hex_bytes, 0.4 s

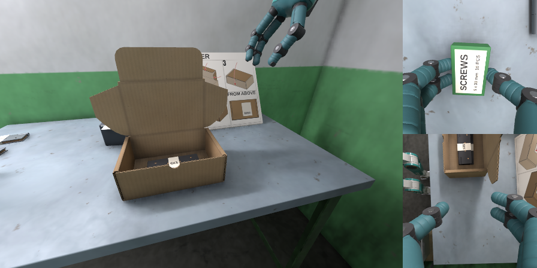R 133 10 374, -41 91 -10, -25 0 97, 56, tips 0 -37 146, 12 36 146, -12 36 146. L -538 225 260, 0 100 1, 10 -1 100, 39, tips 0 28 145, 12 -28 146, -12 -28 146. Base. Camera 268, 0 47 88, 100 0 0

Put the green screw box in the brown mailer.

8008008008008008008ED8008008008008008008008008006798224807F98097C8CF4800800800800800800800800800800800800
